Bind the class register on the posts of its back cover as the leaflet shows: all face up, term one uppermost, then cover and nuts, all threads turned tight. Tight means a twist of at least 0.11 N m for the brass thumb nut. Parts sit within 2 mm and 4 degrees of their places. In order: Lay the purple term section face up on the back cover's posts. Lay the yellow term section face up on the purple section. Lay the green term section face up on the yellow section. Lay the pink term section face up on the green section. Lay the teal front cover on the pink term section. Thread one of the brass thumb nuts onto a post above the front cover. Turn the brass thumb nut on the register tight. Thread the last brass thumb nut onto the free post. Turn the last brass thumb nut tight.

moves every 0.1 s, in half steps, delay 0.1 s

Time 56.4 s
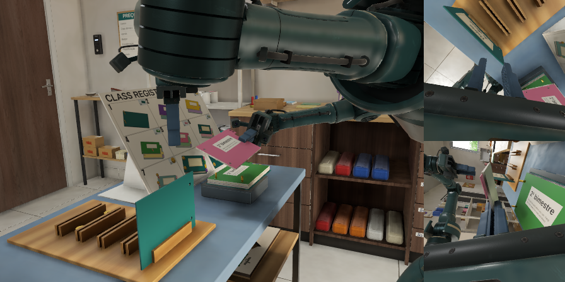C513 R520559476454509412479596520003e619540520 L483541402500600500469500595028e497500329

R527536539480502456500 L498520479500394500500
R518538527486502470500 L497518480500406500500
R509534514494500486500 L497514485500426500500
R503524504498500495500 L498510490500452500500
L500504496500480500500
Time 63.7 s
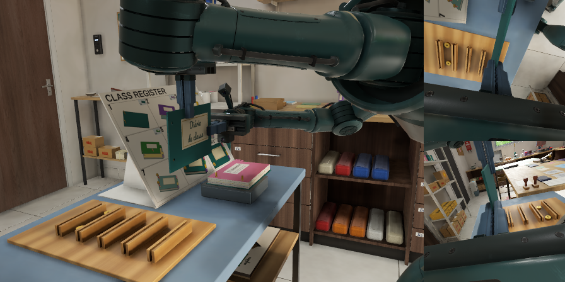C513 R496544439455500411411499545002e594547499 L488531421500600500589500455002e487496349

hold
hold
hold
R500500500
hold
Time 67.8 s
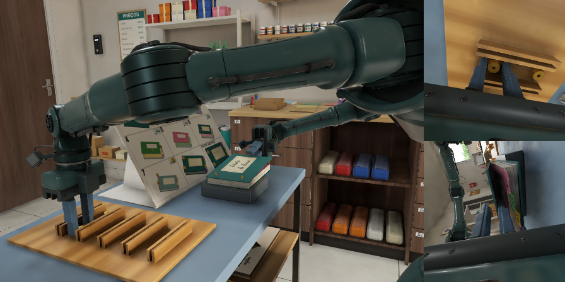C513 R525571483455513411505599512014e619541520 L434584409500600500545500589020e485512356

hold
hold
R508500515 L500500500500500500492
R520500544
R537486559500506500500
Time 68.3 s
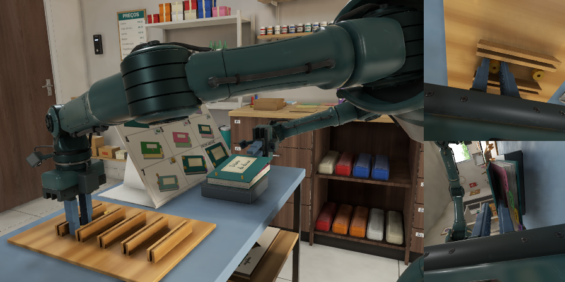C513 R527571487455513411505599512014e621541521 L434584409500600500545500589019e485512356

R550462557500514500500
R550450543500518500500
R543450531500516500500
R529466517498512499500
R512484508
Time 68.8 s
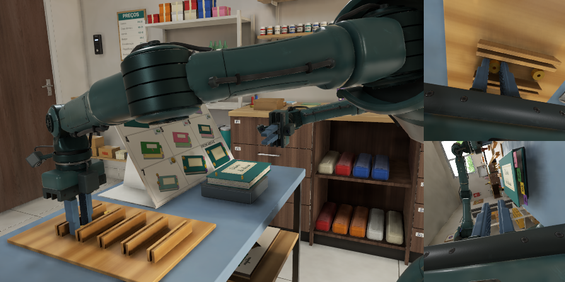C513 R538560498443513419507599511014e640535527 L434584409500600500545500589019e485512356

hold
hold
hold
L505460503500496500500
L518426514500488500500
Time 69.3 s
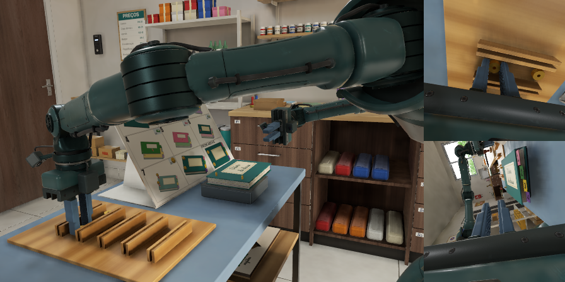C513 R538560498443513419507599511014e640535527 L435581409500600500544500590019e486511355

L553432541500466500500
L591460569500444500500e498480499
L606476582500434500500
L612482584501432498500
L614484585501430498500
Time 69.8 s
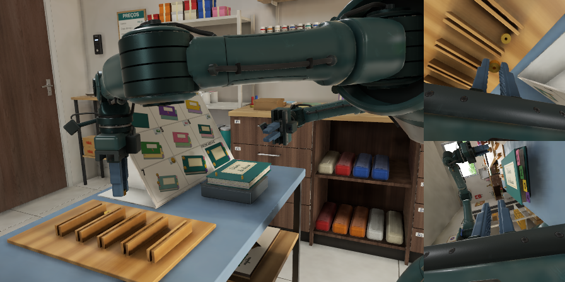C513 R538560498443513419507599511014e640535527 L458569426500600500496500600019e485507356

L613484587501430498500
L613482587501430498500
L614482585501430498500
L613484583501430498500e496494581
L607488580501432498500
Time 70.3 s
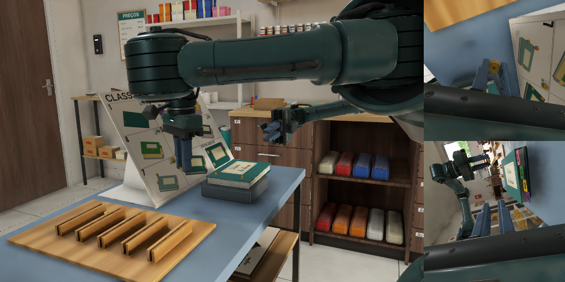C513 R538560498443513419507599511014e640535527 L489564449500600500435500576019e483506374

L586502564500446500500
L559516544500464500500
L528514521501480498500
L508506506
hold
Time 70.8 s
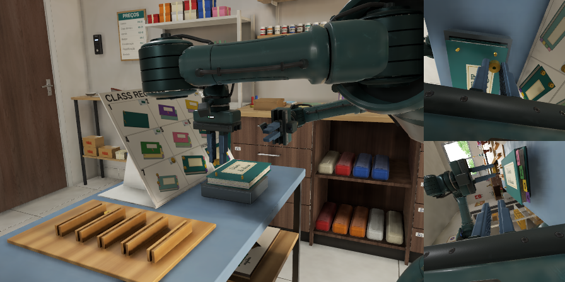C513 R538560498443513419507599511014e640535527 L502566459500600500415500553019e484508386

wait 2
L497504496
L496508494
L496510494
L496508494
L498508495
